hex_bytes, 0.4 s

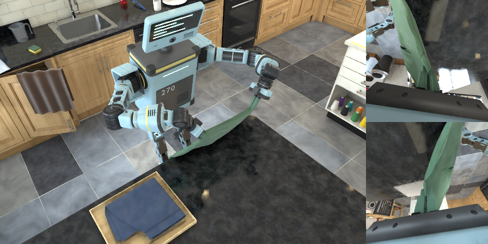R 52 1058 1014, 48 83 28, -59 7 81, 3. L 320 1057 1204, -42 83 -36, 57 -7 -82, 3. Base. Camera 2229, -3 69 72, 100 4 0

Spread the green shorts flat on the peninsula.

9466389F77D87F4811F8294A9C69F58227FA7EBFF4800800800
